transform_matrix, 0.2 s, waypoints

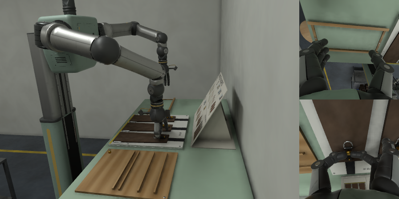R 512 -146 22, 1 2 -100, 1 100 3, 7, tips 0 -14 129, 23 86 142, 0 10 131, -23 86 142. L 456 391 144, 0 -1 -100, -1 -100 1, 105, tips 0 62 145, 23 -60 147, 0 -61 146, -23 -61 146. Base. Camera 718 -1165 505, -22 94 -28, 98 21 -6
right matrix: -1.000 0.015 0.009 0.512 0.015 1.000 0.025 -0.146 -0.008 0.025 -1.000 0.022; gripper: 0.007; thumb: 0.000 -0.014 0.129; index: 0.023 0.086 0.142; middle: 0.000 0.010 0.131; ring: -0.023 0.086 0.142
left matrix: 1.000 -0.009 -0.002 0.456 -0.009 -1.000 -0.013 0.391 -0.002 0.013 -1.000 0.144; gripper: 0.105; thumb: 0.000 0.062 0.145; index: 0.023 -0.060 0.147; middle: 0.000 -0.061 0.146; ring: -0.023 -0.061 0.146
base: 0.000 0.000 0.000

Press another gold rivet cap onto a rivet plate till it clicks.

right matrix: -1.000 0.015 0.008 0.512 0.015 1.000 0.024 -0.146 -0.007 0.024 -1.000 0.021; gripper: 0.000; thumb: 0.000 -0.013 0.128; index: 0.023 0.087 0.141; middle: 0.000 0.008 0.130; ring: -0.023 0.087 0.141
left matrix: 1.000 -0.009 -0.002 0.456 -0.009 -1.000 -0.012 0.391 -0.002 0.012 -1.000 0.144; gripper: 0.106; thumb: 0.000 0.063 0.145; index: 0.023 -0.061 0.147
